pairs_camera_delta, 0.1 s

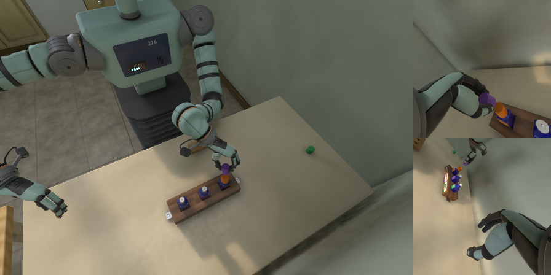R -394 184 493, 13 81 58, 94 9 -33, 45, tips 13 10 105, 21 67 105, 5 68 105. L 61 96 610, 9 76 64, -98 -4 19, 19, tips 13 -23 104, 20 -53 105, 6 -54 104. Base. Camera 724, 1 -55 -83

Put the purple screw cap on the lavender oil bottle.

R: position x=+0 y=+0 z=+0 grip=+1 thumb thumb_x=-1 thumb_y=+0 thumb_z=+0 index index_x=+0 index_y=+0 index_z=+1 middle middle_x=+0 middle_y=+0 middle_z=+0 | L: position x=-45 y=+32 z=-8 rotation rx=+2.5 ry=-9.2 rz=-3.5 grip=-15 thumb thumb_x=+1 thumb_y=-17 thumb_z=-5 index index_x=-1 index_y=+8 index_z=-3 middle middle_x=+0 middle_y=+7 middle_z=-3 | base forward=+0 left=+0 turn_left=+0.0
